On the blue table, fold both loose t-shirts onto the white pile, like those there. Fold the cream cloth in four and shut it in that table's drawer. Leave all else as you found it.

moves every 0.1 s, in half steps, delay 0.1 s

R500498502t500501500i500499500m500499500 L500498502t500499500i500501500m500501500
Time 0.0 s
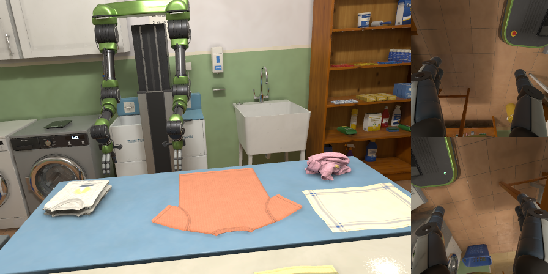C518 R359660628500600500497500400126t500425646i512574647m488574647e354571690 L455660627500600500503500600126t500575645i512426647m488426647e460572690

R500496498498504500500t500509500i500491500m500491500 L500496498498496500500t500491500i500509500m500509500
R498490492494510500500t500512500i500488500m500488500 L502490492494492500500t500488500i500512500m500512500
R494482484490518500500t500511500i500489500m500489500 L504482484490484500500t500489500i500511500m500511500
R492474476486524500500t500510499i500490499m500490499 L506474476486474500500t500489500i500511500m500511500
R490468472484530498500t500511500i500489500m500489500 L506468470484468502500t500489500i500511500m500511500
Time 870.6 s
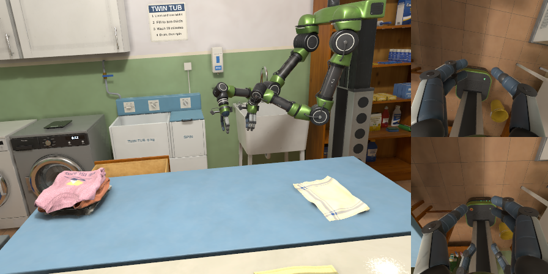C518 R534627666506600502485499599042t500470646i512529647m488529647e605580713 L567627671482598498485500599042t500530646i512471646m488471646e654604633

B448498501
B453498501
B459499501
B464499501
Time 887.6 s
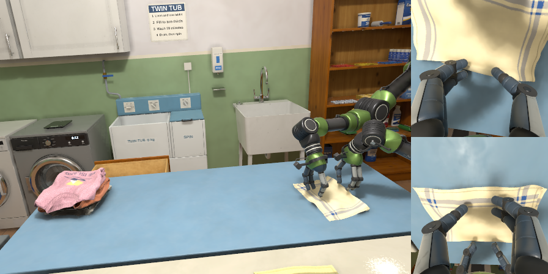C518 R598643500505600501474501597042t500470646i512529647m488529647e671581550 L630643509485599496474500597042t500530646i512471646m488471646e722620478

hold
R504498500
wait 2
R504502500 L502504500498500500500
R504506500502500502500 L502508500
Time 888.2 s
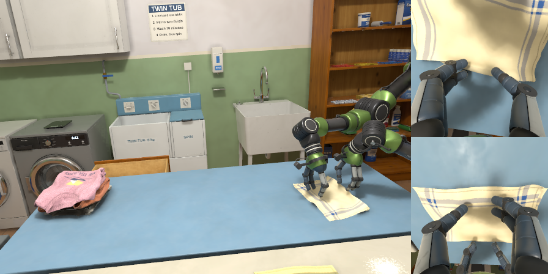C518 R598643500505600501474501597042t500470646i512529647m488529647e671581550 L630643509485599496474500597042t500530646i512471646m488471646e722620478

R504512498502502504500 L502514500496504502500
R504518498501504506500 L502518500496506502500
R504520496501504506500 L500520500494506503500
R504520498501504506500 L500520500494506501500
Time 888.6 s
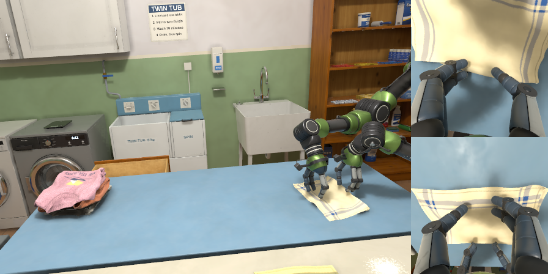C518 R598645500503600501475499597042t500470646i512529647m488529647e672583549 L630645509484599494476502597042t500530646i512471646m488471646e723620478

R504518498 L500520500494506501500
R502516498500504504500 L502516498
R502512498500502504500 L502512498496504502500
R504508498 L502508500
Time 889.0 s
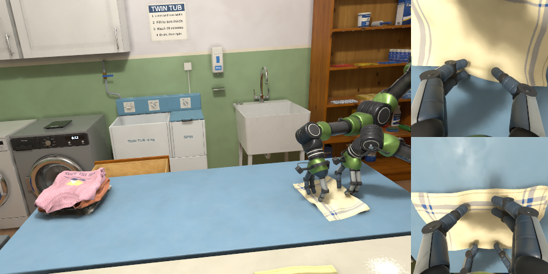C518 R598648500501600502477498597042t500470646i512529647m488529647e674584549 L630648509483598492479504598042t500530646i512471646m488471646e723620478

R504504500
R504502500 L502502500
hold
hold
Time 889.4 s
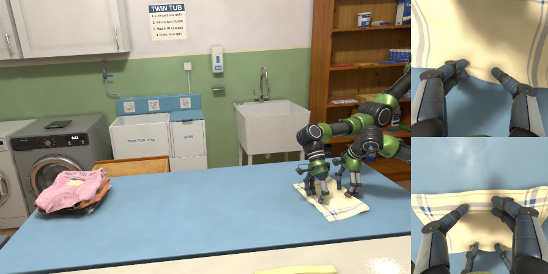C518 R598649499500600502477498597042t500470646i512529647m488529647e674585549 L630649509483598491480505598042t500530646i512471646m488471646e723620478

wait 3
R502500500 L500502500
R502504502 L500504500
R502506502 L500506500
R504508502 L500506500
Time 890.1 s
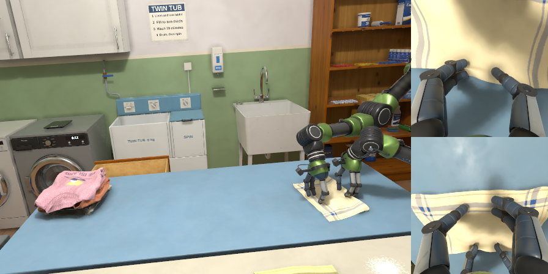C518 R598650499500600502477498597042t500470646i512529647m488529647e674585549 L629650509483598491480505598042t500530646i512471646m488471646e723620478

R504510502 L500506500
R504512502
R502510502
R502508502 Lt500501500
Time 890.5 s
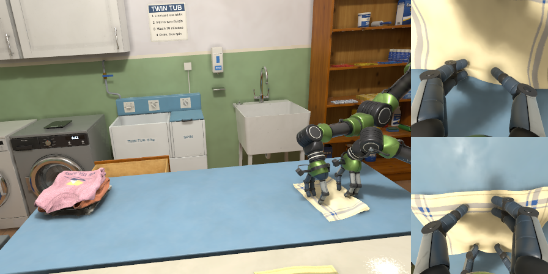C518 R598650499499600501477499597041t500470645i512529647m488529647e674584549 L629650509482598492480505598041t500529645i512471646m488471646e723620478

L500506498
hold
hold
Rt500504501i500494500m500495500 Lt500496500i500505500m500505500
hold
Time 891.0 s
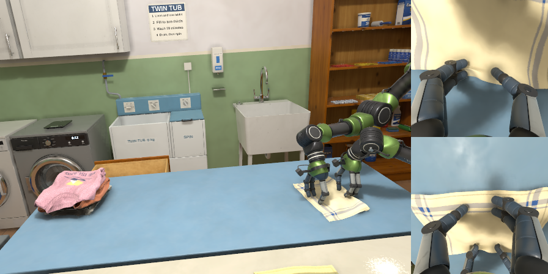C518 R598650499499600501477499597041t500471645i512529647m488528647e673584549 L629650509482598492480505598041t500529645i512472646m488472646e723620478

R504506502t500504500m500495500
Rt500505500i500494500m500495500 Lt500496500i500505500m500505500
Rt500505500i500494500m500495500 L502506498i500504500
Rt500505500i500494500m500495500 Lt500496500i500504500m500504500
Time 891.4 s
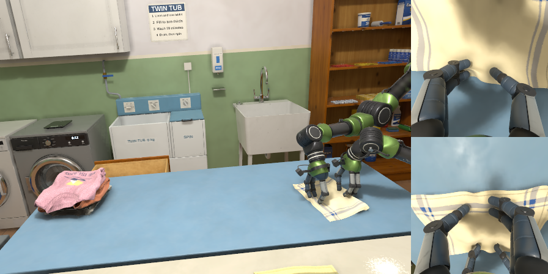C518 R598650499499600501477499597030t500475645i512522647m488522647e674584549 L629650509482598492480505598032t500526645i512478646m488477646e723620478

Rt500505500i500494500m500495500 Li500504500m500504500
Rt500505500i500494500m500495500 Lt500496500i500504500m500504500
Rt500505500i500494500m500495500 L502506500i500504500m500504500
Rt500505500i500494499m500495500 Lt500496500i500504500m500504500
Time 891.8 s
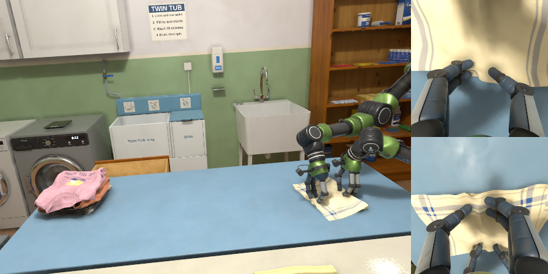C518 R598650499499600501477499597020t500479645i512516647m488516647e674584549 L629650509482598491480505598026t500523645i512482646m488480646e723620478

Rt500505500i500494499m500495500 Li500504500m500504500
Rt500505500i500494500m500495500 Lt500496500i500504500m500504500
Rt500505500i500495500m500495500 Li500505500m500504500
R502508504t500504500i500495500m500494500 Lt500496500
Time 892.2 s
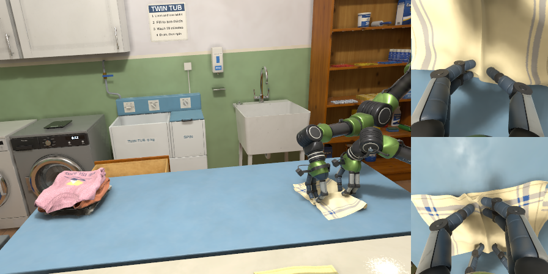C518 R598650499499600501477499597010t500483645i512510647m488511647e674584549 L629650509482598491480505598019t500521645i512486646m488483646e723620478

Rt500505500i500494500m500494500 Li500505500m500504500
Ri500494500m500494500 Lt500496500i500505500
R504506504t500499500i500495500m500494500 Lt500496500i500505500m500504500
Ri500494500m500494500 Lt500495500i500505500m500504501
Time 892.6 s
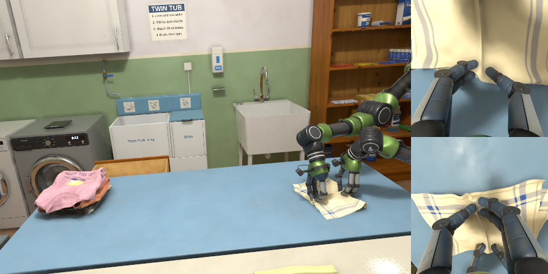C518 R598650499499600501477499597002t500486646i512505647m488505647e673584549 L629650509482598491480505598014t500519645i512490647m488486646e723620478

Rt500510496i500492496m500493496 Li500506500
Rt500521491i500486492m500487492 Lt500495500i500506500m500504501
R504508500t500529485i500480488m500482488 Lt500495500i500506499m500505500
Rt500526486 Lt500495500i500506499m500505500
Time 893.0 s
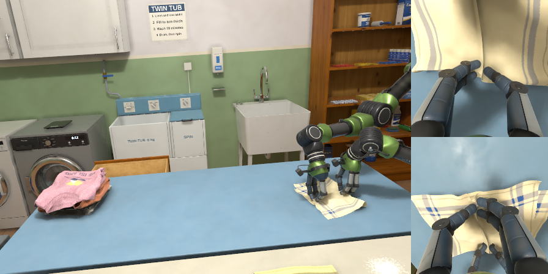C518 R598650499499600501477498597000t500488644i512504646m488501645e674584549 L629650509482598491480505598006t500515646i512495647m488490647e723620478

Rm500483490 Lt500494500m500505500
Lt500493499m500506500
L504506500t500493499
R502508502 Lt500498499m500507499
Li500503499m500507499
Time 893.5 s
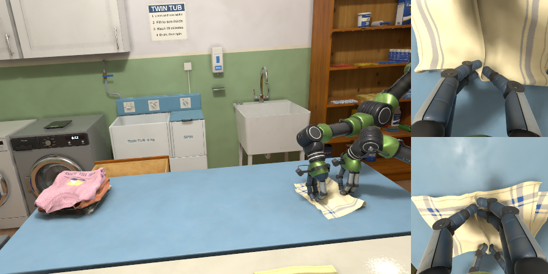C518 R598650499499600502477498597000t500488644i512504646m488501645e674584549 L629650508482598491480505598002t500512647i512496648m488492648e723620478

Lm500507499
Lt500492497i500506497m500505498
Lt500481492i500514493m500512494
R504506502 Lt500473485i500521488m500519489
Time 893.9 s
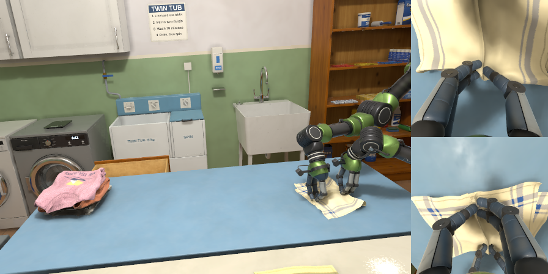C518 R598650499499600502477498597000t500488644i512504646m488501645e673584549 L629650508482598491480506598001t500513646i512496648m488494647e723620478

Ri500480489 L502506502t500471483i500524487m500521488
hold
Li500524487
L504506502
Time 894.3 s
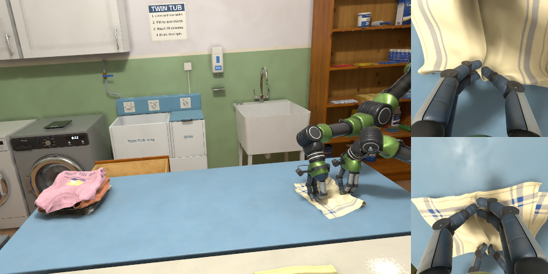C518 R598651499499600501477498597000t500488644i512504646m488501645e674584549 L629650508482598491479505598000t500511646i512496647m488496646e723620478

hold
R504508502
L504508500
hold
hold
L504506502
hold
L504508502
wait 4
L504506502
hold
hold
hold
L504508500
hold
hold
R502504502 L504504502
R502500502 L504502502
R502496502 L504496502
R504490500 L504492502
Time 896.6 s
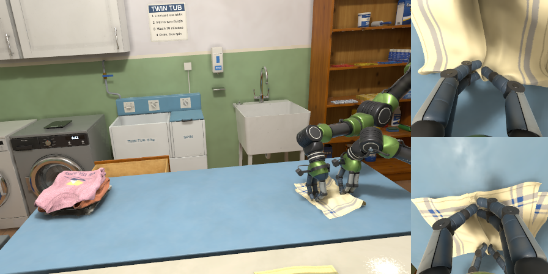C518 R598650499499600502477498597000t500488644i512504646m488501645e674584549 L629650508482598491480505598000t500511646i512496647m488496646e723620478

R504484500 L504486502
R504480500 L504482502
R504480500 L504480500
R502478500 L504482500t500475486i500522488m500518491
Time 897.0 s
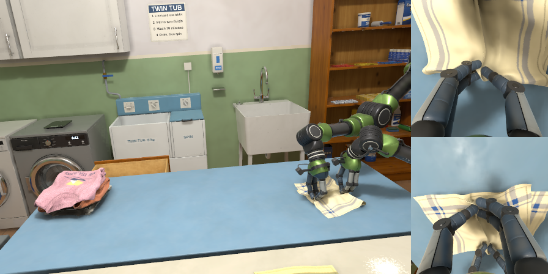C518 R598649499500600502477498597000t500490644i512502645m488501645e674585549 L629648508483598491480505598000t500511645i512495648m488496646e722620478

R502482500 L502484500t500480490i500518491m500513494
R502484500 L502486500t500481491
R502488500 L502488500t500482491i500517492m500512494
R502490500 Lt500486494i500513494m500509496
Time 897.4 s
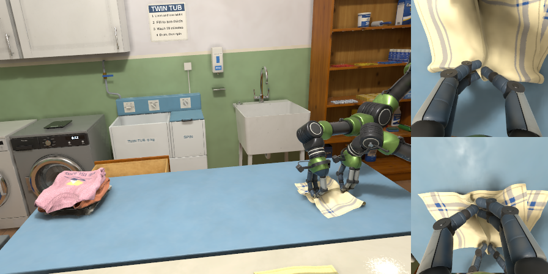C518 R598646499500600502477498597000t500490644i512502645m488501645e674586549 L629646508483598491480505598000t500511646i512495648m488496646e722619478

hold
hold
hold
L502498502
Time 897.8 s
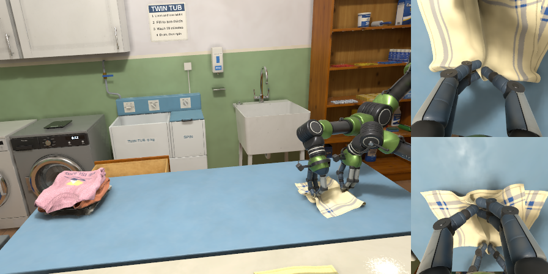C518 R598645499500600502477498597000t500490644i512502645m488501645e674585549 L629645508483598491480505598000t500511646i512495648m488496646e722619478

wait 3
R502494502 L504496500
R502490502 L504492500
R502486500 L504486500
R502482500 L502482500
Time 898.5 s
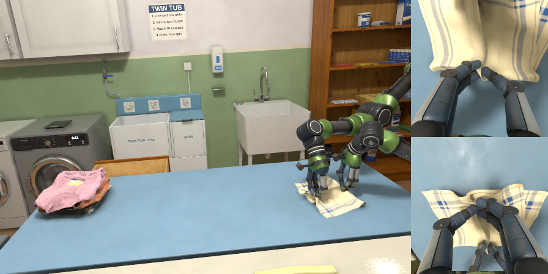C518 R598644499500600502477498597000t500490644i512502645m488501645e674586549 L629644508483598491480505598000t500511646i512495648m488496646e721619478

R502478500 L502478500t500483492i500516493m500511495
R502476500 L502478500t500480490i500518491m500513493
R502476500 L502476500t500478489i500520490m500515492
R502478500 L502478500t500483493i500515493m500511495
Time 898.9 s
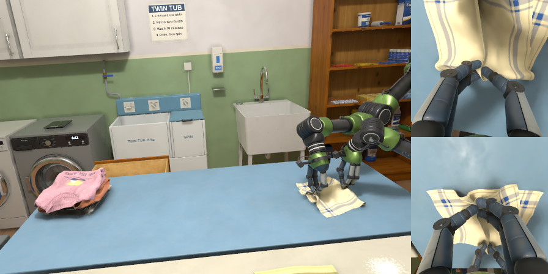C518 R598641499499600502477498597000t500490644i512502645m488501645e674586549 L629641508483598491480505598000t500511646i512495648m488496646e720619479

R502480500 L502480502t500486494i500514494m500509496
R502482500 L502484502t500484493i500515493
R502486500 L504486502t500486494i500514494
R502488500 L504490500
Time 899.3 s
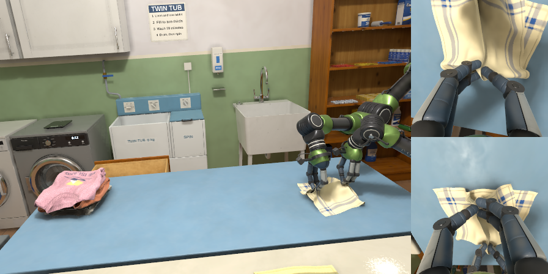C518 R598638499500600502477498597000t500490644i512502645m488501645e674585549 L629638508483598491480505598000t500511646i512495648m488496646e719618479

hold
L502496500t500484493i500515493m500510495
Lt500482491i500517492m500512494
Lt500479489i500519490m500514493
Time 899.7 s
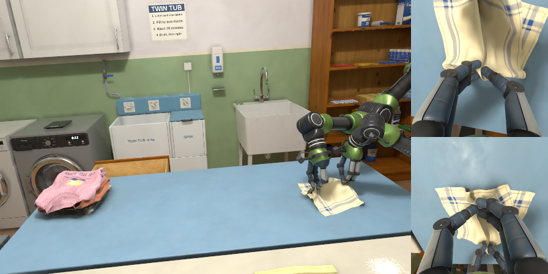C518 R598638499500600502477498597000t500490644i512502645m488501645e674585549 L629637508483598491480505598000t500511646i512495648m488496646e719618479

Lt500477488i500521489m500516492
Lt500475486i500523488m500518491
Lt500472484i500525486m500520489
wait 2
R504500502 L504498500500500502500
R504504504
R504510504500502500500 L504500500499502506500
R504514504 L504500502499502506500
